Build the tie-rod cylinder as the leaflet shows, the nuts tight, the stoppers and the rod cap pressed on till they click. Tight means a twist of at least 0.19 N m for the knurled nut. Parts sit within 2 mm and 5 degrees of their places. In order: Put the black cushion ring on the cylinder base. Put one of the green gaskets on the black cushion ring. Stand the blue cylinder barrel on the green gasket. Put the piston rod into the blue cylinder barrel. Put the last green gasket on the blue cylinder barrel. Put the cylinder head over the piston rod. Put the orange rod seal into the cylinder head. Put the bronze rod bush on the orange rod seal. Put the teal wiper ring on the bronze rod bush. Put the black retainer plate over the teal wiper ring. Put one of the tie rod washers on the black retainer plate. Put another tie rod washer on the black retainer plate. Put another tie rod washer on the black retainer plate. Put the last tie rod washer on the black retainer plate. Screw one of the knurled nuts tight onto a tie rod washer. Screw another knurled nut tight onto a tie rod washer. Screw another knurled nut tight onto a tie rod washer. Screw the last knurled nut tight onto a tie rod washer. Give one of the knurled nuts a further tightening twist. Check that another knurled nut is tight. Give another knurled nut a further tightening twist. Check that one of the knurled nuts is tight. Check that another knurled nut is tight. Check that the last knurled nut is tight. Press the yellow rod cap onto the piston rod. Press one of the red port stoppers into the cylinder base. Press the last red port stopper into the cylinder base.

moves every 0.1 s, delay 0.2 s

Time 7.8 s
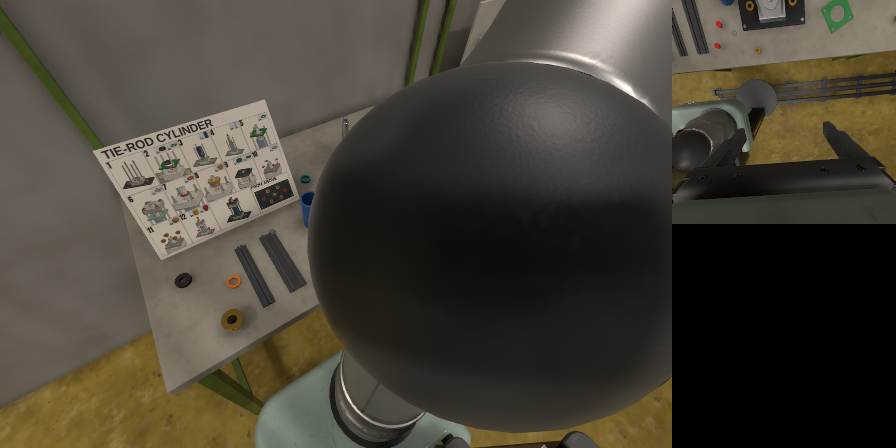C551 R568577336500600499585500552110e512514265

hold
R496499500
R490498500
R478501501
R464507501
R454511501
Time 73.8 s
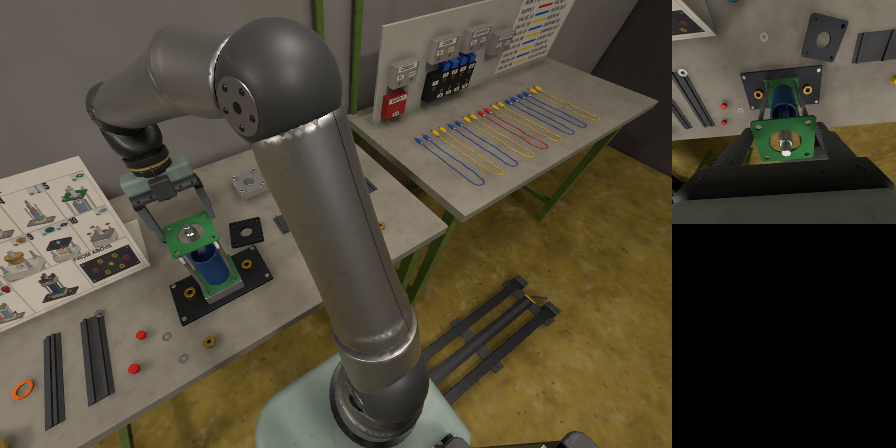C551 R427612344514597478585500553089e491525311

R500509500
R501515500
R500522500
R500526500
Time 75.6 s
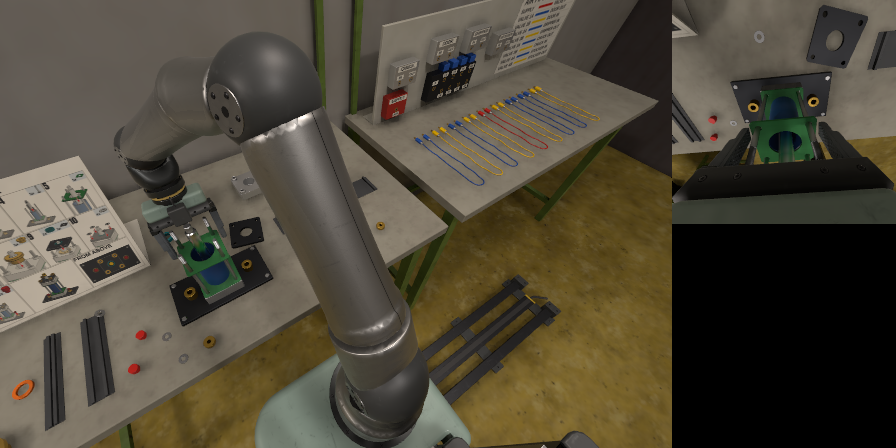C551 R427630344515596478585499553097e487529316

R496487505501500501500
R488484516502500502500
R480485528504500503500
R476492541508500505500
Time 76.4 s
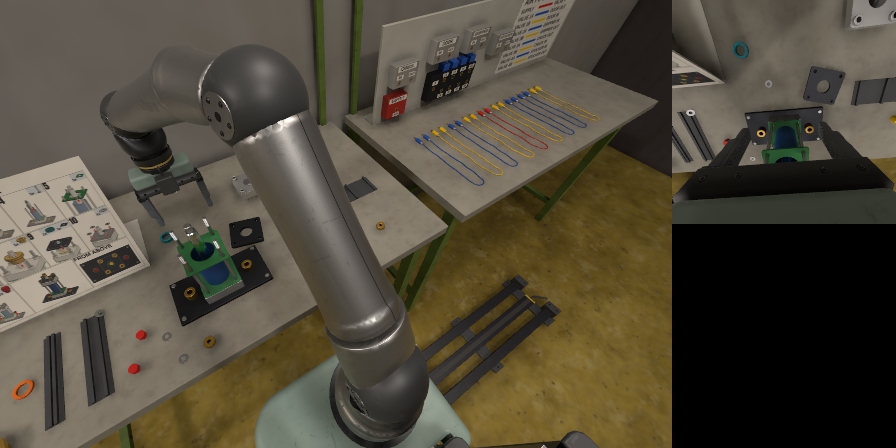C551 R416623365506599491584500554104e483533320

R500514555513499508500
R507516554513499509500
R513516551513500509500
R518518549513500508500
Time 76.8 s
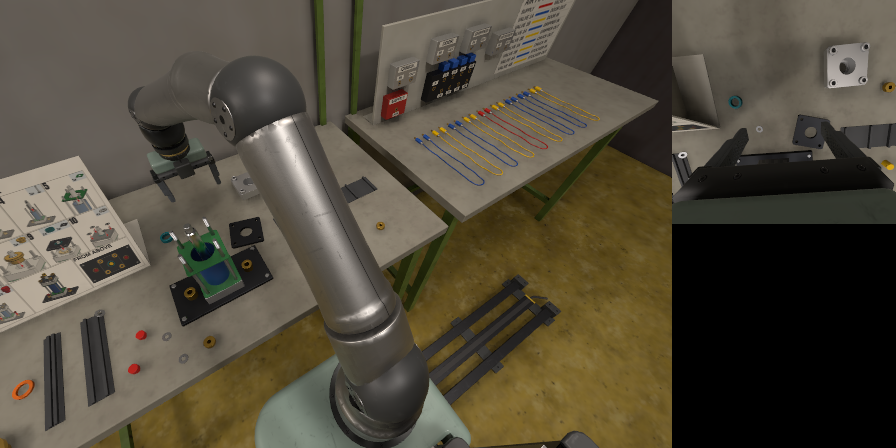C551 R414629388494599510584500554104e482538326

R522520547513500508500
R525521544513499509500e519504515
R527521542513499509500
R526523537511500507500
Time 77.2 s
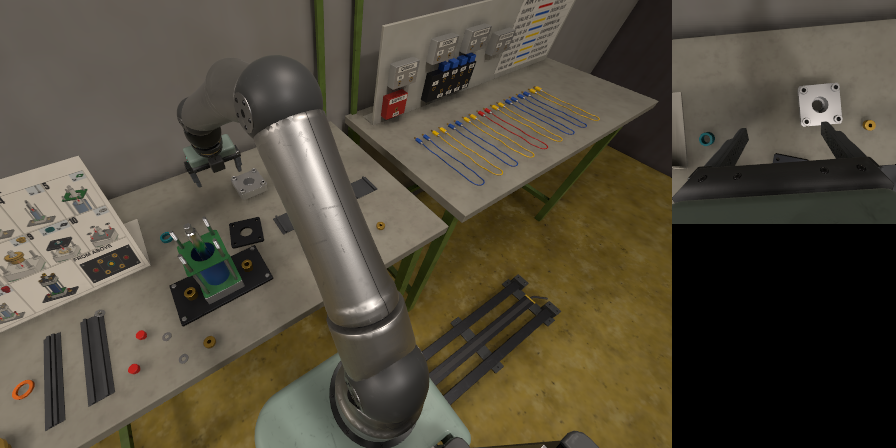C551 R422637410482594528584500554104e486540332

R522524531508500505500
R513520521505500503500
R505515512
R500507504501500501500
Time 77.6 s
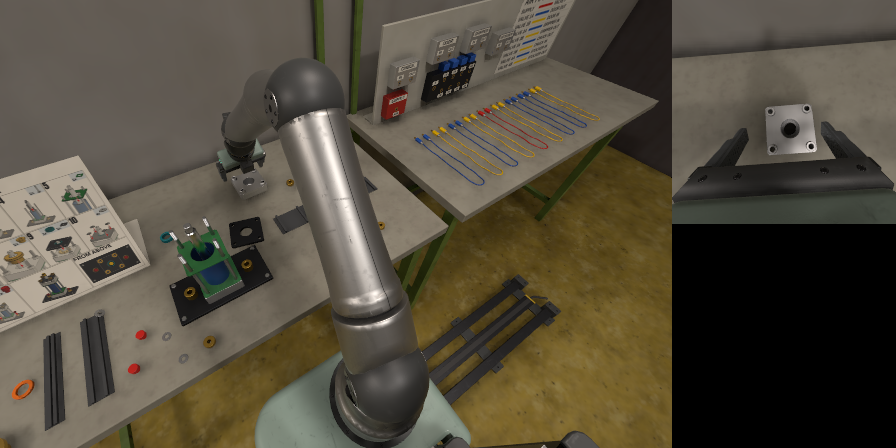C551 R433647424473587541584500555104e493544339

hold
R501500500
hold
hold
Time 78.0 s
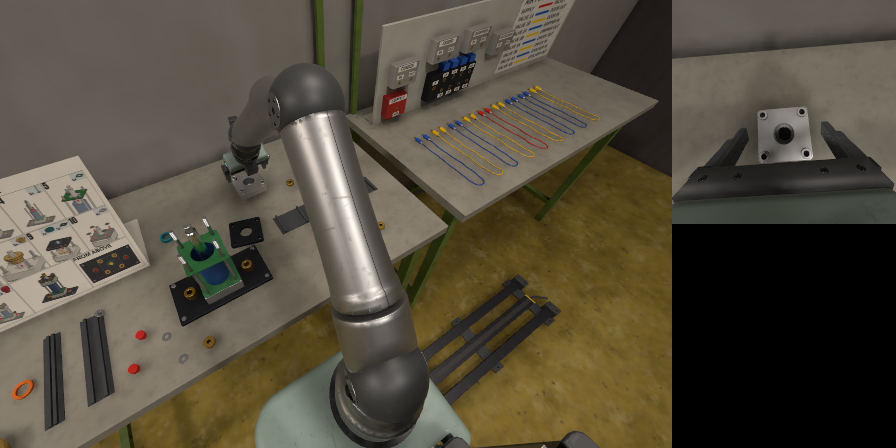C551 R433649426472586542584500555104e493546342

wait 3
R498506500
R497512499
R498518499
R500520500
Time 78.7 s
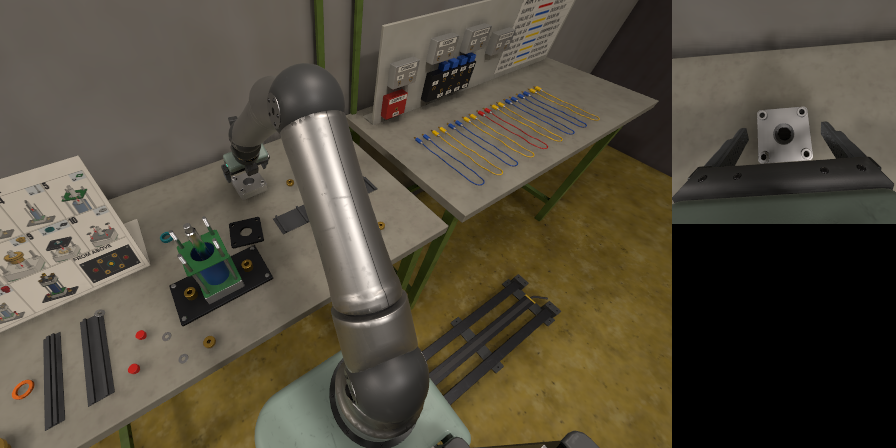C551 R433650427472586542584500555104e492547342

R501517501
R500511500
R500506499
R500503500
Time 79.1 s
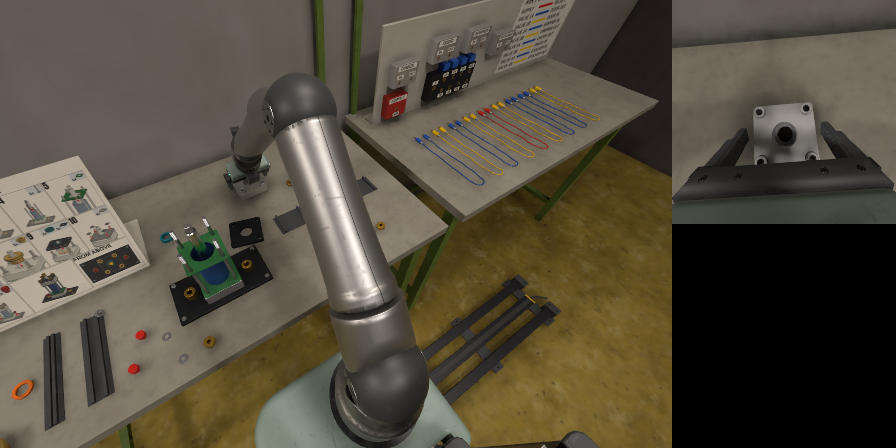C551 R432658426472586542584500555104e490550344

hold
hold
R500500500500501500460
R500500500500501500460
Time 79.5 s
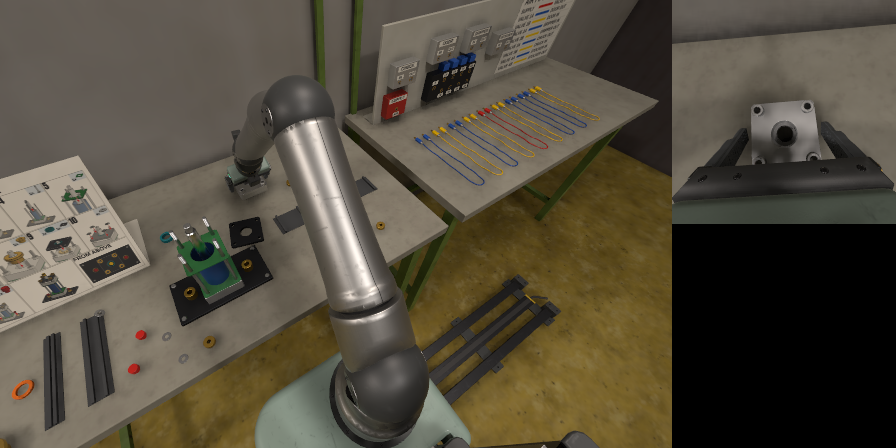C551 R432660426472586542584500555104e490551345

R500500500500500500460
R500500500500500500490
R500499500500500500490
R500496500500500500490
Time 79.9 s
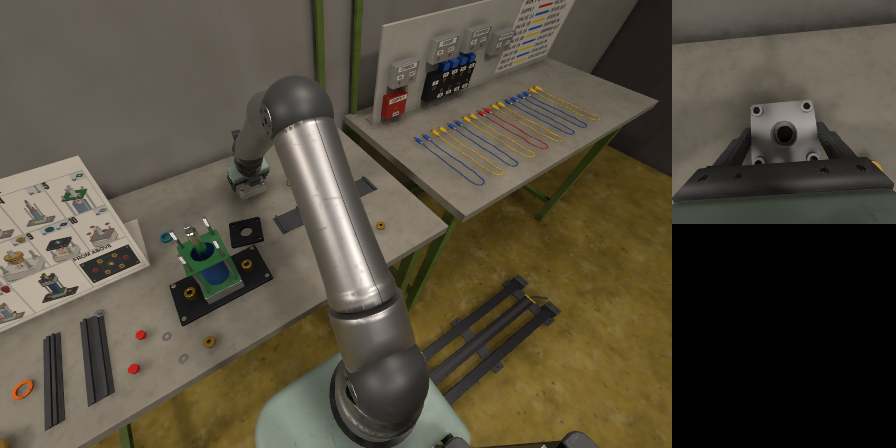C551 R432660426473586542584500554090e489551345

R500491500
R499481500
R500475500
R500477500
R500483500
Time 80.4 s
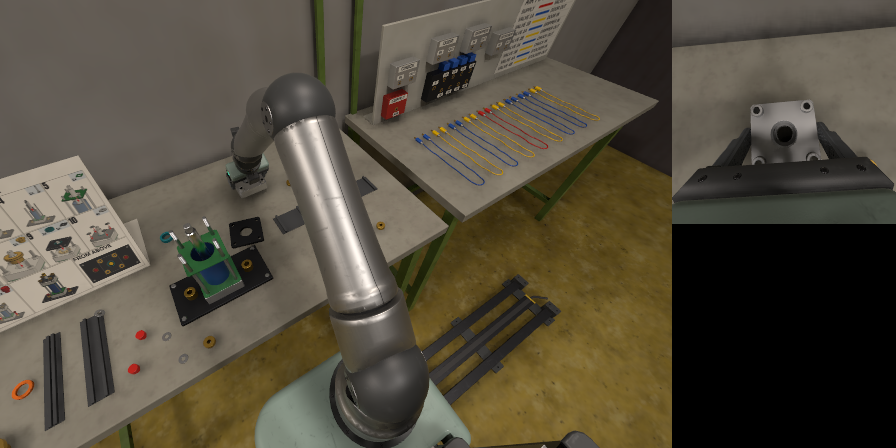C551 R432656426473587542584500554090e490549343

R500491499
hold
hold
hold
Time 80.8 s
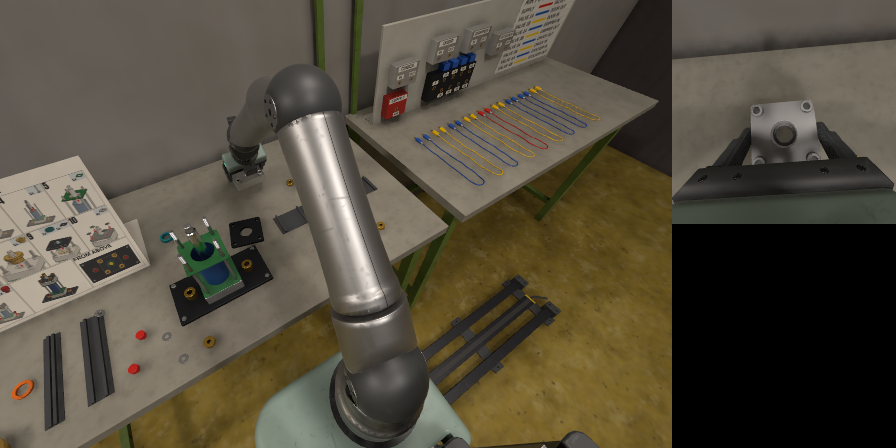C551 R432649426473587542584500554090e492546341

R502493497
R504486492
R504477483
R504470474
